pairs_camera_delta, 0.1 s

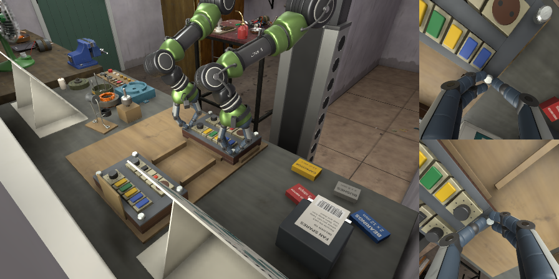R -79 -59 921, 2 81 59, -97 15 -18, 6, tips 0 -13 146, 12 8 146, -12 11 147. L 74 27 794, 1 81 59, 98 12 -19, 6, tips 0 13 146, 12 -13 147, -12 -9 146. Base. Camera 558, -3 -81 -59

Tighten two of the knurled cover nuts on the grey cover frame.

R: position x=+0 y=+2 z=+1 rotation rx=+0.6 ry=+28.1 rz=+20.0 grip=-1 thumb thumb_x=+0 thumb_y=+3 thumb_z=-1 index index_x=+0 index_y=+3 index_z=+2 middle middle_x=+0 middle_y=-1 middle_z=-1 | L: position x=+2 y=+2 z=+2 rotation rx=+0.8 ry=+28.2 rz=+19.8 grip=-3 thumb thumb_x=+0 thumb_y=-2 thumb_z=-1 index index_x=+0 index_y=+3 index_z=-1 middle middle_x=+0 middle_y=-2 middle_z=+2 | base forward=+0 left=+0 turn_left=+0.0
